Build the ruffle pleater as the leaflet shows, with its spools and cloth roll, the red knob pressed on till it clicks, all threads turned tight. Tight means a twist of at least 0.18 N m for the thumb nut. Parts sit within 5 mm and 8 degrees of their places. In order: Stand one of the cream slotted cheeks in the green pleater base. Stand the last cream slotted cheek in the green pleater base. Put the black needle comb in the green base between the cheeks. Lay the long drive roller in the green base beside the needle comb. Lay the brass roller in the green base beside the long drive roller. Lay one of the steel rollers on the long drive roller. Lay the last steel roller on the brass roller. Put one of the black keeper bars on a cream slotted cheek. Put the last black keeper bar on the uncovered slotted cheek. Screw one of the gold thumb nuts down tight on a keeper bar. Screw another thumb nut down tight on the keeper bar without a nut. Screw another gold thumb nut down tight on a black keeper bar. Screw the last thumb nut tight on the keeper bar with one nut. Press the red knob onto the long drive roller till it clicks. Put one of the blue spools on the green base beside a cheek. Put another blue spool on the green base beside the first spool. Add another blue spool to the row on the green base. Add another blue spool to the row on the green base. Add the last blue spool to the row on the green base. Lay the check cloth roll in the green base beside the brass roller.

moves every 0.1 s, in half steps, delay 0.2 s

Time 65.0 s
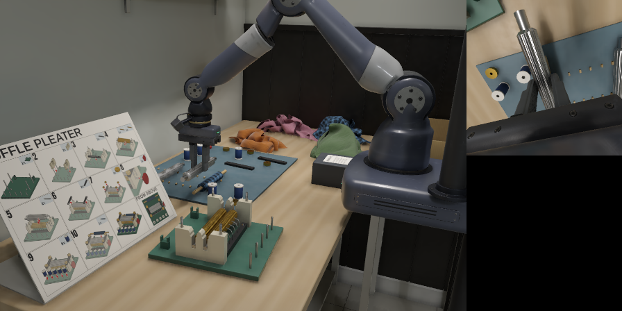C518 R481606536500600500408500539025e539486524

R535466374498494499500
R533468378
R534468376500496500500
R534468376500496500500
R534474380498494499500
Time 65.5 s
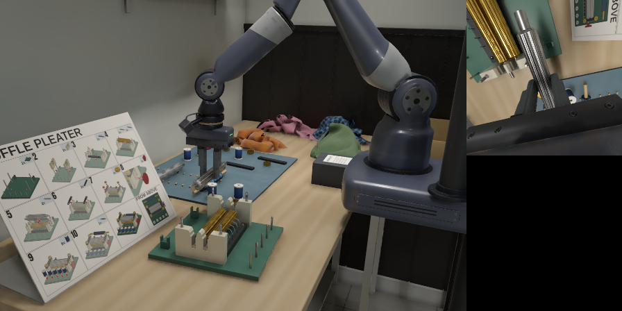C518 R490598502500600500407500536025e547477506

R532486388498494499500
R526512409
R518534436
R509542469
R504536491
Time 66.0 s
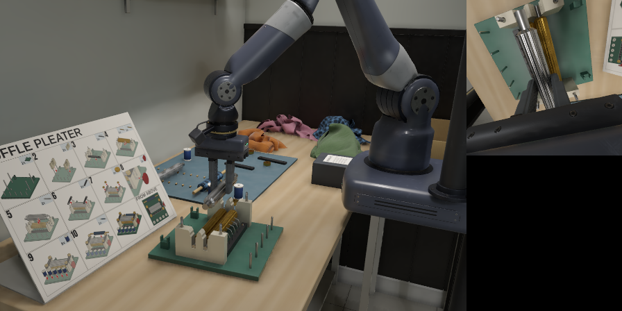C518 R497600475501600500405501533025e550476492

R500520500
hold
R501494503
hold
hold
